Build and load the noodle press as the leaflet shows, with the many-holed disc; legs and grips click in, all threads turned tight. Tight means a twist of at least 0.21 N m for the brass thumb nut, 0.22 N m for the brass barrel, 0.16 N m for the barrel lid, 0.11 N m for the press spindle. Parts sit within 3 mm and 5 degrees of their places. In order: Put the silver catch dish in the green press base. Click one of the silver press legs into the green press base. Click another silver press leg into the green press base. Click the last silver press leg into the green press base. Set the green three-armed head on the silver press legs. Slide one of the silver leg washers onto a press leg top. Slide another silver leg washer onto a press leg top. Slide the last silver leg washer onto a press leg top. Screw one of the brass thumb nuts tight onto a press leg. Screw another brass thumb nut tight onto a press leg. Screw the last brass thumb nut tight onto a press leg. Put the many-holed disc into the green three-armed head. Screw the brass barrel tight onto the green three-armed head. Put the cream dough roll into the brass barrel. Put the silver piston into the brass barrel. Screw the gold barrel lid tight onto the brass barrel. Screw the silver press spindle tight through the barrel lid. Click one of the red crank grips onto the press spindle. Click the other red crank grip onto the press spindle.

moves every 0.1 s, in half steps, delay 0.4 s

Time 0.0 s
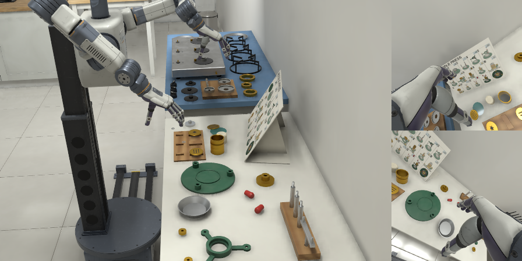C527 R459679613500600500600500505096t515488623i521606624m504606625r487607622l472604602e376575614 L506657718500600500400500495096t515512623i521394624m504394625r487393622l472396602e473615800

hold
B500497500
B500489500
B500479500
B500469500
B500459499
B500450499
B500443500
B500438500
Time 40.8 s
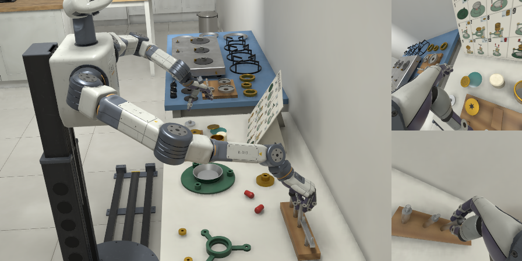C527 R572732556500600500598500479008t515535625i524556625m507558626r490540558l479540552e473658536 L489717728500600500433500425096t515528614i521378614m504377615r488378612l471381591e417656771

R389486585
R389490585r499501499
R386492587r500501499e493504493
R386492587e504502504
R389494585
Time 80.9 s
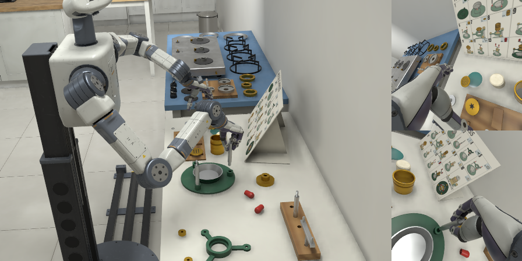C527 R519725643500600500583500556008t515534624i523556625m506556625r490543556l478541551e453703566 L489717728500600500433500425096t515528614i521378614m504377615r488378612l471381591e417656771

hold
R498502500496500498500
R496506502494500495500
R496508502
R500508500498500500500
R500508500
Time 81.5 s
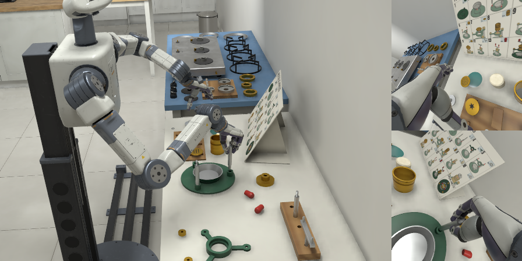C527 R519727643500600500583500556008t515534624i523556625m506556625r490543556l478541551e451704566 L489717728500600500433500425096t515528614i521378614m504377615r488378612l471381591e417656771

R500506500
R500508500
R500508500i499492497m499489494
R500508500
R500510500
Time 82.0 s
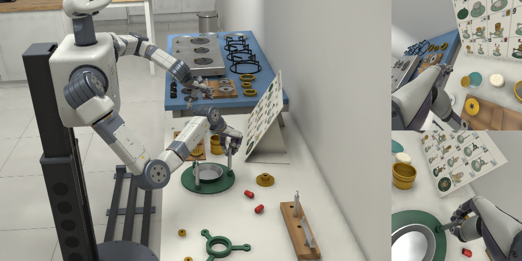C527 R518729643502600497583500556008t515534624i523556625m506556625r490543556l478541551e451704566 L489717728500600500433500425096t515528614i521378614m504377615r488378612l471381591e417656771

R500510500
R498510500
R498510500
R500510500
hold
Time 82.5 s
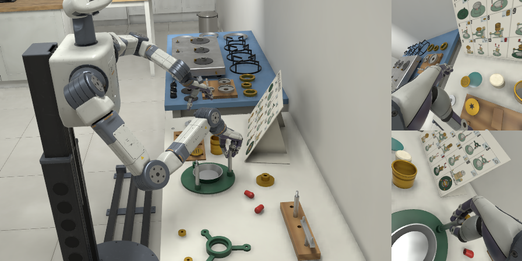C527 R519732643502600497583500556007t515534624i524556625m506556625r490543556l478541551e450705566 L489717728500600500433500425096t515528614i521378614m504377615r488378612l471381591e417656771

hold
R500500500
hold
hold
hold
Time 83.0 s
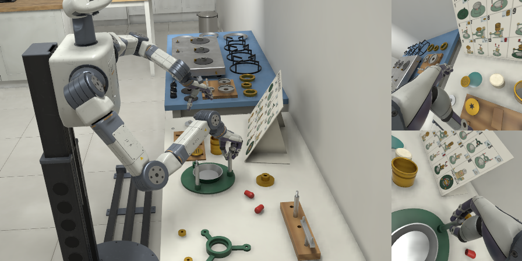C527 R519734643502600497583500556007t515534624i524556625m506556625r490543556l478541551e449705566 L489717728500600500433500425096t515528614i521378614m504377615r488378612l471381591e417656771

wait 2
R500502500t501522492i497491496m499487493
R500506500t501523491i497490496
R498510500
R498514500t502523491
R498518498m499486493
R500522498
R500524498
R500526498
R500528498
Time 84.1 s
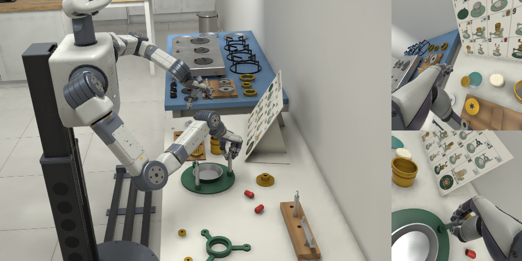C527 R519734643502600497583500556007t515534624i523556625m506556625r490543556l478541551e449705566 L489717728500600500433500425096t515528614i521378614m504377615r488378612l471381591e417656771

R500530498t503525490m501490495
R502502500500500502500
hold
hold
R500500502
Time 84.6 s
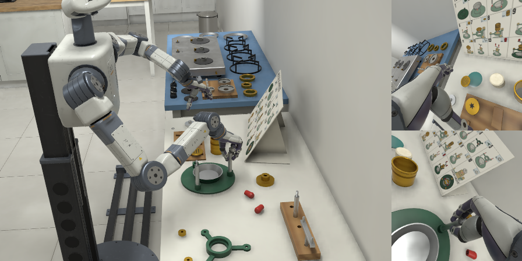C527 R519735643503600498583499556006t515534624i523555624m504554624r490543556l478541551e449706566 L489716728500600500433500425096t515528614i521378614m504377615r488378612l471381591e417656771

hold
hold
R500500500
hold
hold
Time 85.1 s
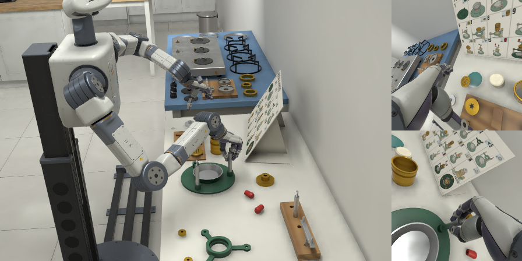C527 R519735643502600498583500556006t516534624i524556625m505555625r490543556l478541551e449706566 L489717728500600500433500425096t515528614i521378614m504377615r488378612l471381591e417656771

R502500502
R500500500
hold
Rt502524491i498489496m500488494
hold
Rt501522491i498490496
R500502502t500511496i498495498m500494497
Rt499500500i499500500m499500500
R500502504498500502500t500498500i500503500m499503500
Rt500496500i500505500m500505500
Rt500490500i501512500m500513500r500498502l500499502
R500498500t500490500i500511500m501513500r500499504l500499503
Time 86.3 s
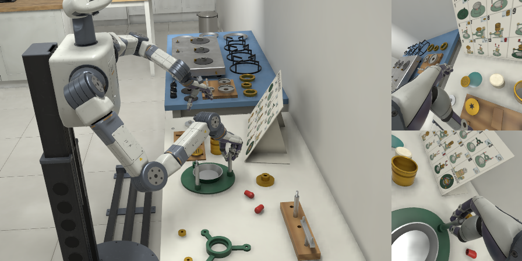C527 R519735642502600498583499556007t516534624i524556625m506555625r490543556l478541551e448706566 L489717728500600500433500425096t515528614i521378614m504377615r488378612l471381591e417656771

R500494500t499495500m501508500r500498507l501498506
R500490498t499500500l500500504
R500476500r500500504l500500502
R500456500r500500502l500500502
R500444500r500500502
